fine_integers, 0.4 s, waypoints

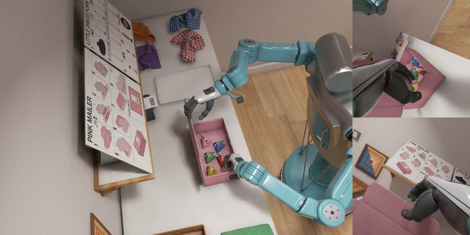R 709 3 1113, 48 25 -84, 87 1 50, 34, tips 15 22 124, 21 71 125, 4 71 125. L 610 154 891, 37 -6 -93, 2 100 -6, 35, tips 15 -22 125, 21 -72 125, 4 -72 125. Base. Camera 786 799 2213, 0 -59 -80, -98 17 -12
70894,255,111255,19325,20899,7861,3372,1507,2248,12404,2089,7131,12511,408,7109,12515,60975,15421,89088,76,27636,-863,3496,1538,-2185,12463,2118,-7199,12527,429,-7163,12513,0,0,0

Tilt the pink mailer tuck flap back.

70829,245,111251,19310,20869,7918,3434,1518,2183,12414,2086,7176,12534,407,7096,12520,61357,14569,88220,64,27567,-939,3570,1550,-2113,12476,2114,-7237,12461,429,-7189,12521,6,-16,0
